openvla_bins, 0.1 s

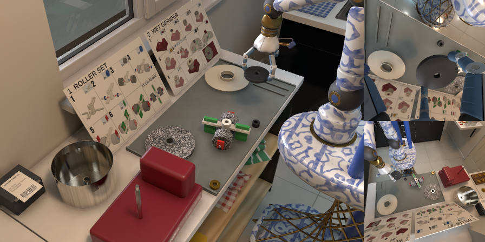R 303 -198 1530, -5 77 63, -62 48 -63, 139, tips 0 -111 126, 53 31 147, -52 30 147. Base. Camera 1961, 1 -74 -67

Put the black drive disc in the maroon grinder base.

128 128 128 128 128 128 222 128 128 128 128 128 128 128 128 128 128 144 128
